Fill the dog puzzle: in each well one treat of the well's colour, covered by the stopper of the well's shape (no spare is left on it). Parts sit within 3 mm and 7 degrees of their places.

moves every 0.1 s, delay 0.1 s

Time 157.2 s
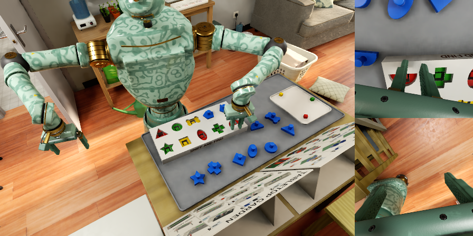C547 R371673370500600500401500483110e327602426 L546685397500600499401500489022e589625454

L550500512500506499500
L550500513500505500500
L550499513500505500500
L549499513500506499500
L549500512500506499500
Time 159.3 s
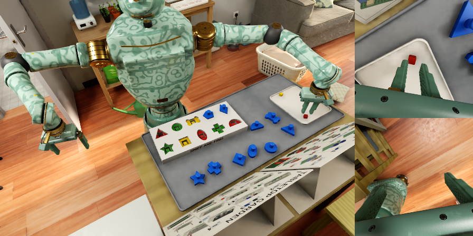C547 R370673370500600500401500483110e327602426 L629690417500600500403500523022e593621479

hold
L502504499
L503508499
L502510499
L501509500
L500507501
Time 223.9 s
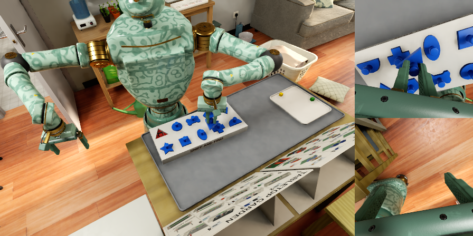C547 R371673370500600500401500483110e327602426 L510675398501600500402501518017e575627430

L448499500500509501500e463504463
L448500500500509501500e461502466
L449500500499509500500e458502469
L448501500499509500500
L448503499500509501500
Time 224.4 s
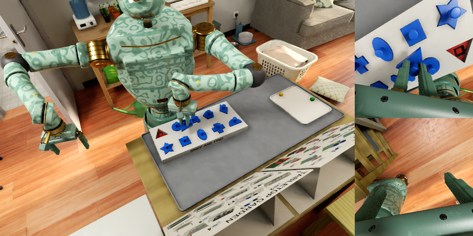C547 R370673370500600500401500484110e327602426 L481675398501600500406501535017e552628411

L450506499500509501500
L453508499500509501500e456511486
L462512500500507501500e465517493
L473515500499506501500
L486514500499504501500
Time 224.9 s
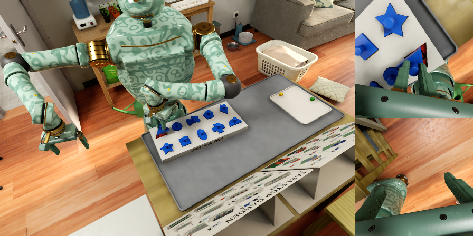C547 R370673370500600500401500484110e327602426 L458681398501600500413501549017e530634404

L496511500500502501500
L500506500
hold
hold
L503501501
L504503503
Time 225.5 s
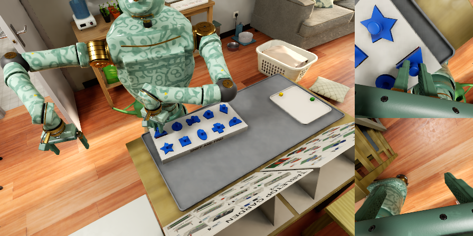C547 R370673370500600500401500484110e327602426 L457684398500600500414500550017e529637405

L502505503
L501505501
L500505500
L500504500
L500504501
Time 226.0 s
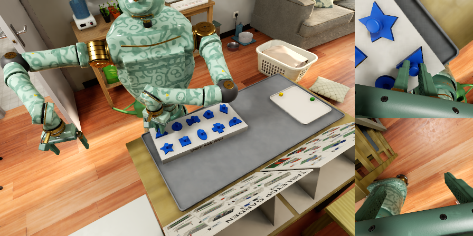C547 R370673370500600500401500484110e327602426 L458687398500600500413500550017e530639406

L500503501
hold
hold
L500500500499500500513
hold
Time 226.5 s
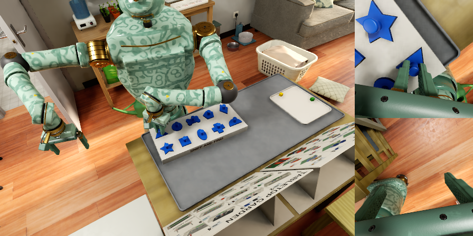C547 R370673370500600500401500484110e327602426 L458688398500600500413500550019e530640406

hold
hold
L500498501
L500491501
L501483501
L503472502e502480495
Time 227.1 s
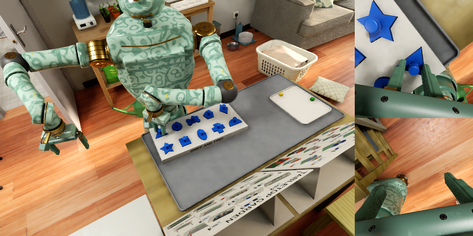C547 R370673370500600500401500483110e327602426 L458686399500600499413500550030e530636405

L507465503e505473495
L515463506e513469498
L523465510501500499540e521470502
L531473513e529476506
L536482515e536484511
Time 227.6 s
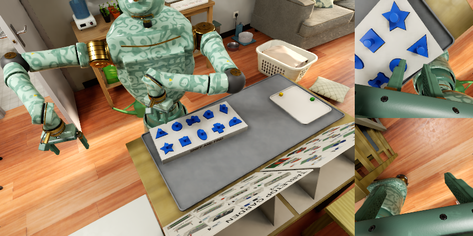C547 R370673370500600500401500483110e327602426 L464669401500600499414501550030e536624404

L540489517e539491516
L542495518e541496520
L542498518e541499523
L542499517e541501527
L542500518
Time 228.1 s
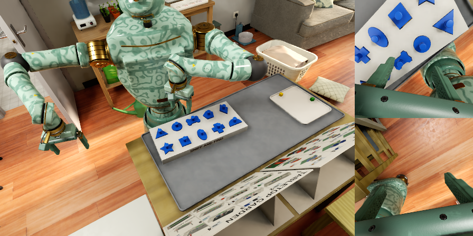C547 R370673370500600500401500483110e327602426 L488663411500600499414500550070e562620417

L543501518
L543500518
L536500515
L521500508
hold
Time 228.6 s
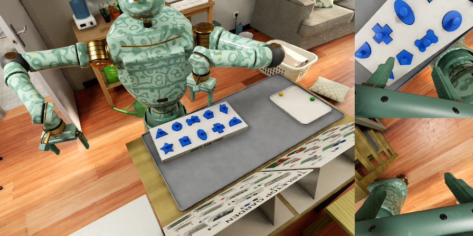C547 R371672370500600500401500483110e327602426 L510663419500600499413500550070e580620435

hold
hold
hold
hold
hold
